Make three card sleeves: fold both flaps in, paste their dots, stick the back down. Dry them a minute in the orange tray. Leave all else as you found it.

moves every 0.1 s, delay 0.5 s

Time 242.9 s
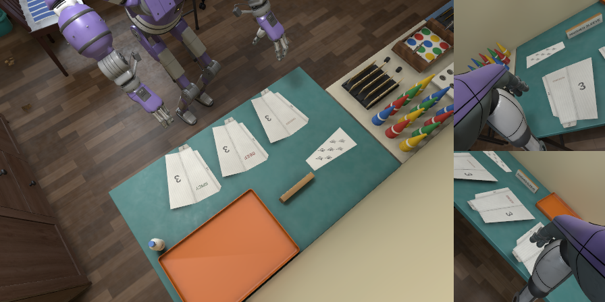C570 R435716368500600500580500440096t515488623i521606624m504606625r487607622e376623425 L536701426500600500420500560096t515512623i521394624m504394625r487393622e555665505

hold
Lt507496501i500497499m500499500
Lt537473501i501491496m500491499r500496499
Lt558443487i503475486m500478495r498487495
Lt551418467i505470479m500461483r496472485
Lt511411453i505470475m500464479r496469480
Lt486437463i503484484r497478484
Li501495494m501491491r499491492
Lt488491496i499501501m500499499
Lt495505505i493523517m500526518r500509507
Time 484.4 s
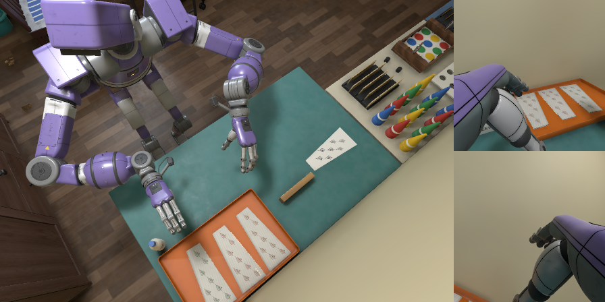C570 R461711271547547425525412460096t515488623i521604625m504606625r488607622e357704308 L503709321472581448444531577096t515512623i521394624m504394626r487393621e521712431

hold
hold
hold
hold
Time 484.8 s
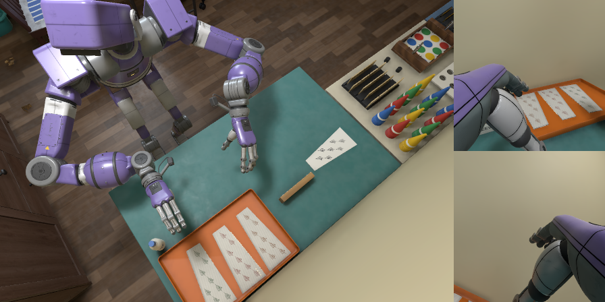C570 R461711271547547425525412460096t515488623i521604625m504606625r488607622e357704308 L503709321472581448444531577096t515512623i521394624m504394626r487393621e521712431

hold
hold
hold
hold
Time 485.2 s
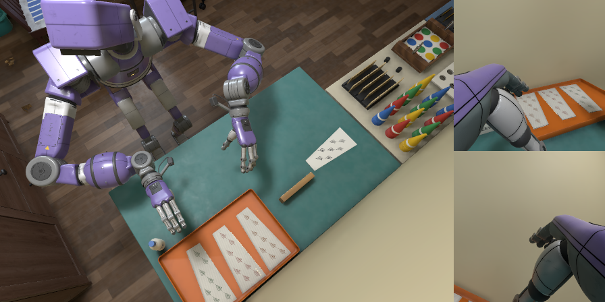C570 R461711271547547425525412460096t515488623i521604625m504606625r488607622e357704308 L503709321472581448444531577096t515512623i521394624m504394626r487393621e521712431

hold
hold
hold
hold
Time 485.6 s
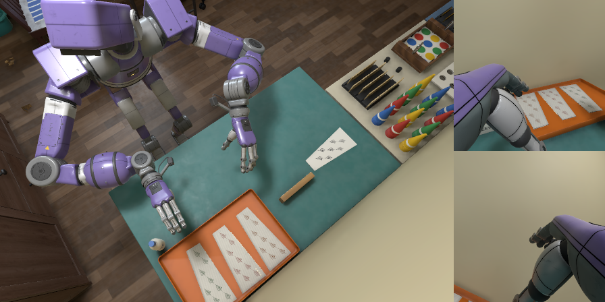C570 R461711271547547425525412460096t515488623i521604625m504606625r488607622e357704308 L503709321472581448444531577096t515512623i521394624m504394626r487393621e521712431

hold
hold
hold
hold
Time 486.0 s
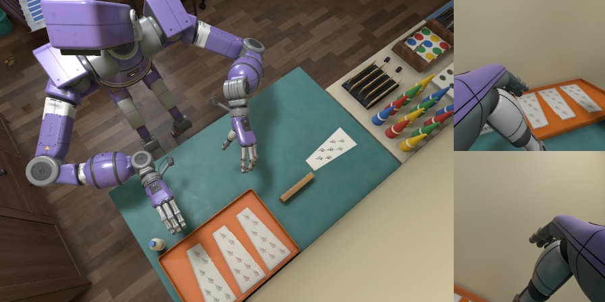C570 R461711271547547425525412460096t515488623i521604625m504606625r488607622e357704308 L503709321472581448444531577096t515512623i521394624m504394626r487393621e521712431

hold
hold
hold
hold
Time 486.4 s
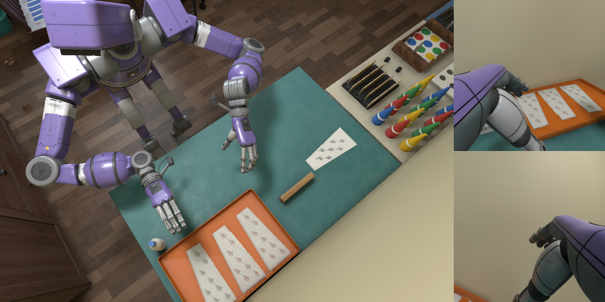C570 R461711271547547425525412460096t515488623i521604625m504606625r488607622e357704308 L503709321472581448444531577096t515512623i521394624m504394626r487393621e521712431

hold
hold
hold
hold
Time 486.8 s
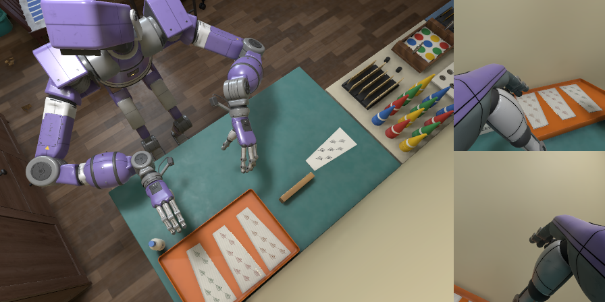C570 R461711271547547425525412460096t515488623i521604625m504606625r488607622e357704308 L503709321472581448444531577096t515512623i521394624m504394626r487393621e521712431

hold
hold
hold
hold
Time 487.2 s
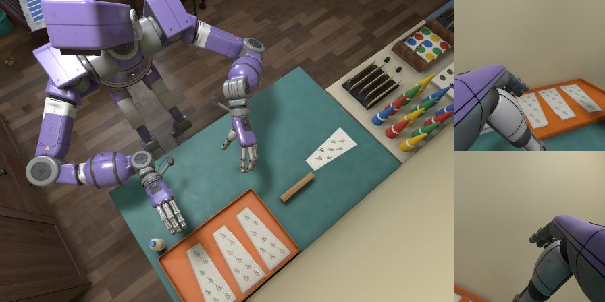C570 R461711271547547425525412460096t515488623i521604625m504606625r488607622e357704308 L503709321472581448444531577096t515512623i521394624m504394626r487393621e521712431

hold
hold
hold
hold
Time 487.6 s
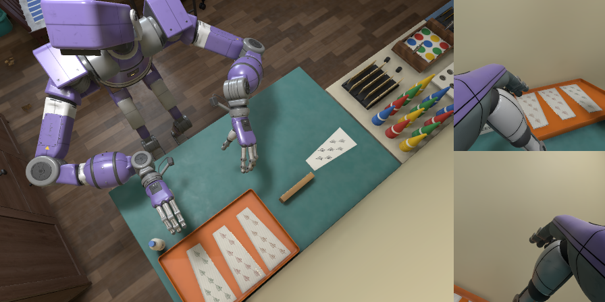C570 R461711271547547425525412460096t515488623i521604625m504606625r488607622e357704308 L503709321472581448444531577096t515512623i521394624m504394626r487393621e521712431

hold
hold
hold
hold
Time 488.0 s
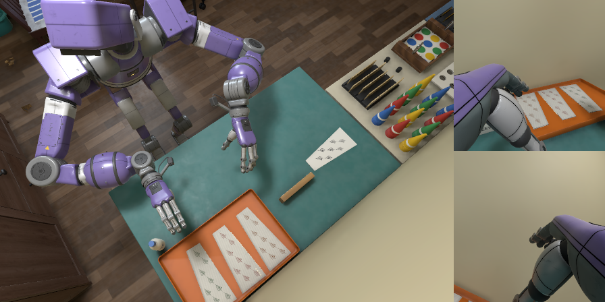C570 R461711271547547425525412460096t515488623i521604625m504606625r488607622e357704308 L503709321472581448444531577096t515512623i521394624m504394626r487393621e521712431

hold
hold
hold
hold
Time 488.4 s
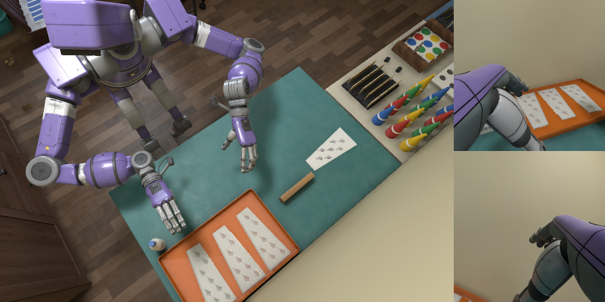C570 R461711271547547425525412460096t515488623i521604625m504606625r488607622e357704308 L503709321472581448444531577096t515512623i521394624m504394626r487393621e521712431

hold
hold
hold
hold
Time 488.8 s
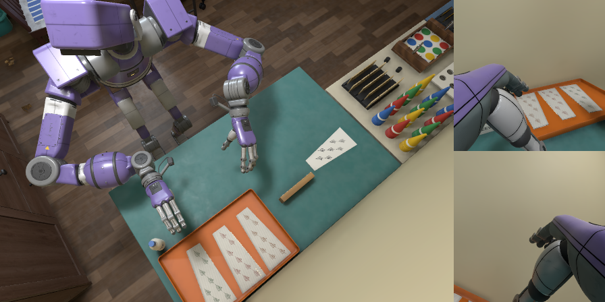C570 R461711271547547425525412460096t515488623i521604625m504606625r488607622e357704308 L503709321472581448444531577096t515512623i521394624m504394626r487393621e521712431

hold
hold
hold
hold
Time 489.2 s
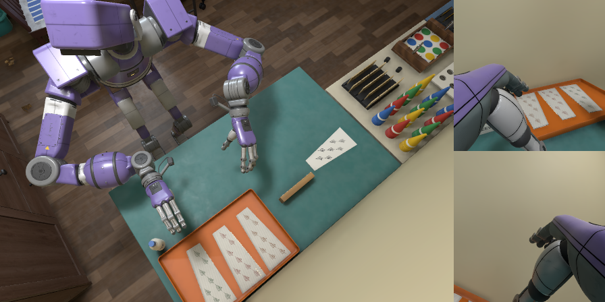C570 R461711271547547425525412460096t515488623i521604625m504606625r488607622e357704308 L503709321472581448444531577096t515512623i521394624m504394626r487393621e521712431

hold
hold
hold
hold
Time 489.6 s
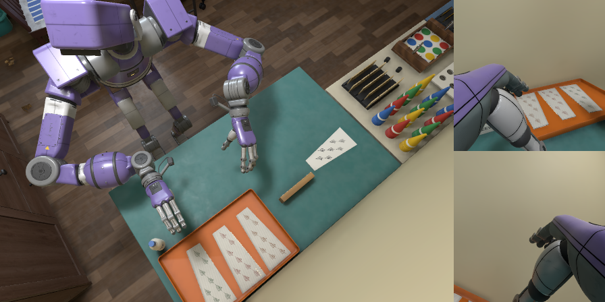C570 R461711271547547425525412460096t515488623i521604625m504606625r488607622e357704308 L503709321472581448444531577096t515512623i521394624m504394626r487393621e521712431

hold
hold
hold
hold
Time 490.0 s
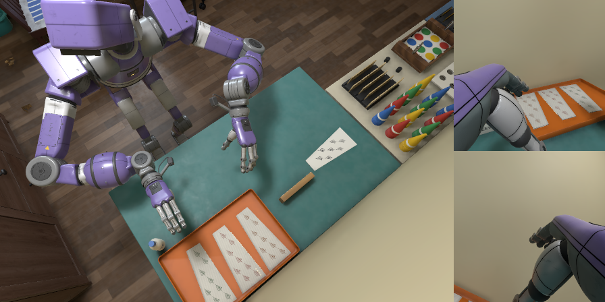C570 R461711271547547425525412460096t515488623i521604625m504606625r488607622e357704308 L503709321472581448444531577096t515512623i521394624m504394626r487393621e521712431

hold
hold
hold
hold
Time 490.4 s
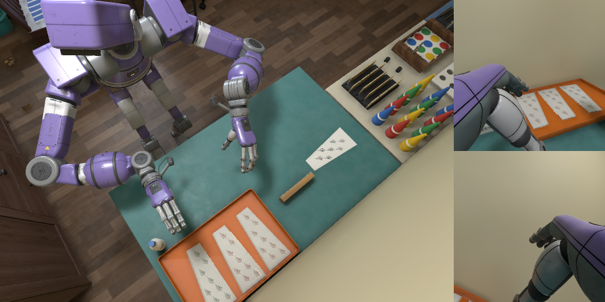C570 R461711271547547425525412460096t515488623i521604625m504606625r488607622e357704308 L503709321472581448444531577096t515512623i521394624m504394626r487393621e521712431

hold
hold
hold
hold
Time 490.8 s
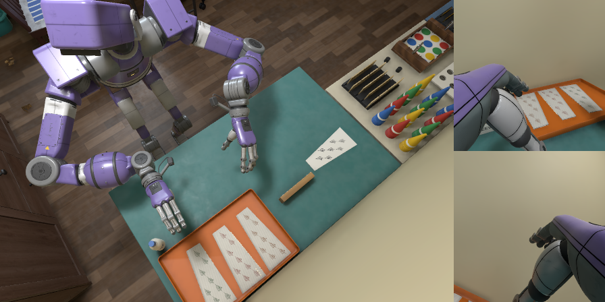C570 R461711271547547425525412460096t515488623i521604625m504606625r488607622e357704308 L503709321472581448444531577096t515512623i521394624m504394626r487393621e521712431

hold
hold
hold
hold
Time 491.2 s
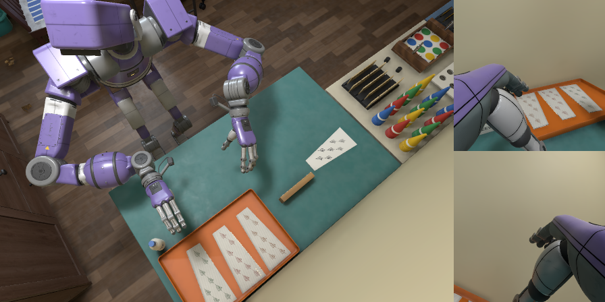C570 R461711271547547425525412460096t515488623i521604625m504606625r488607622e357704308 L503709321472581448444531577096t515512623i521394624m504394626r487393621e521712431

hold
hold
hold
hold
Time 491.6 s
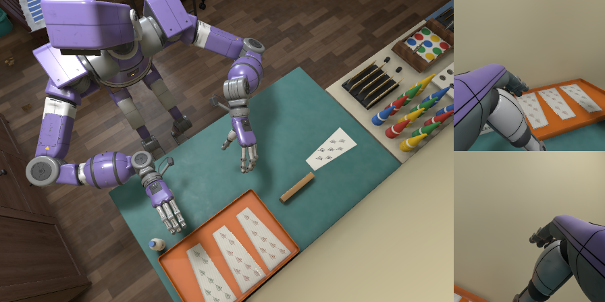C570 R461711271547547425525412460096t515488623i521604625m504606625r488607622e357704308 L503709321472581448444531577096t515512623i521394624m504394626r487393621e521712431

hold
hold
hold
hold
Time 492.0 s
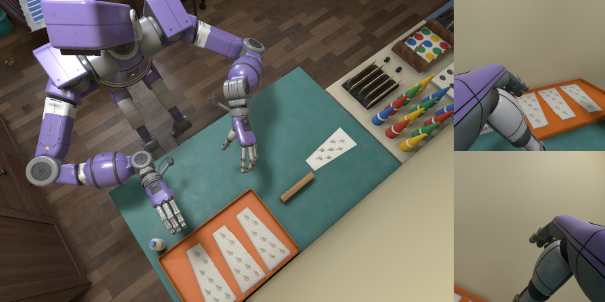C570 R461711271547547425525412460096t515488623i521604625m504606625r488607622e357704308 L503709321472581448444531577096t515512623i521394624m504394626r487393621e521712431

hold
hold
hold
hold
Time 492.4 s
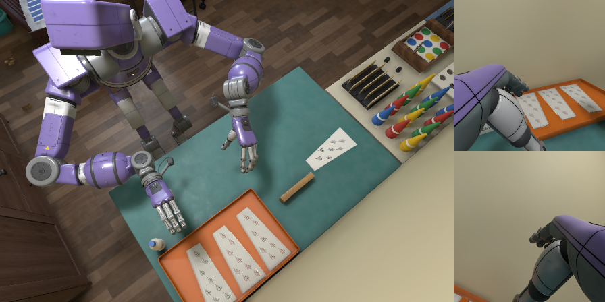C570 R461711271547547425525412460096t515488623i521604625m504606625r488607622e357704308 L503709321472581448444531577096t515512623i521394624m504394626r487393621e521712431

hold
hold
hold
hold
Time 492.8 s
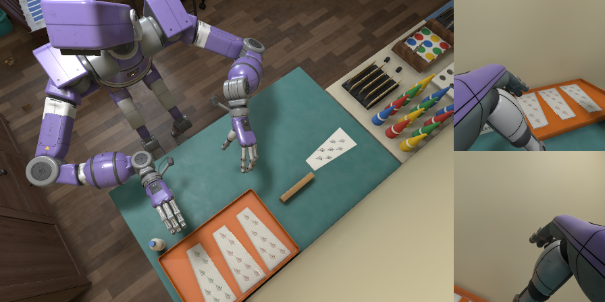C570 R461711271547547425525412460096t515488623i521604625m504606625r488607622e357704308 L503709321472581448444531577096t515512623i521394624m504394626r487393621e521712431

hold
hold
hold
hold
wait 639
done
